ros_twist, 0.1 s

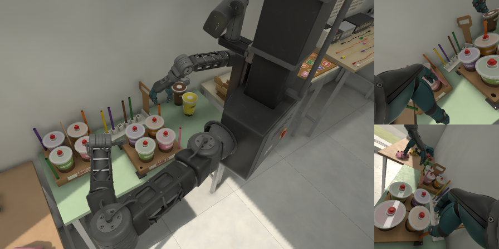R 479 -5 264, 1 -1 -100, 60 80 0, 39, tips 15 20 125, 21 74 125, 4 75 125, -12 73 122. L 451 364 223, 0 0 -100, -94 34 0, 89, tips 14 5 124, 24 -98 126, 6 -99 125, -10 -40 66. Base. Camera -206 661 1151, 41 -53 -74, -75 -66 6

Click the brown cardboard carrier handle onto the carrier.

right_twist: {linear: {x: 0.202, y: -0.041, z: 0.012}, angular: {x: -0.01, y: 0.01, z: 0.64}}
right_gripper: {position: 0.034}
right_thumb: {thumb_x: 0.000, thumb_y: 0.000, thumb_z: 0.000}
right_index: {index_x: 0.000, index_y: 0.000, index_z: 0.000}
right_middle: {middle_x: 0.000, middle_y: 0.000, middle_z: 0.000}
right_ring: {ring_x: 0.000, ring_y: 0.000, ring_z: 0.000}
left_twist: {linear: {x: 0.000, y: 0.000, z: 0.000}, angular: {x: 0.00, y: 0.00, z: 0.00}}
left_gripper: {position: 0.089}
left_thumb: {thumb_x: 0.000, thumb_y: 0.000, thumb_z: 0.000}
left_index: {index_x: 0.000, index_y: 0.000, index_z: 0.000}
left_middle: {middle_x: 0.000, middle_y: 0.000, middle_z: 0.000}
left_ring: {ring_x: 0.000, ring_y: 0.000, ring_z: 0.000}
cmd_vel: {linear: {x: 0.000, y: 0.000}, angular: {z: 0.00}}
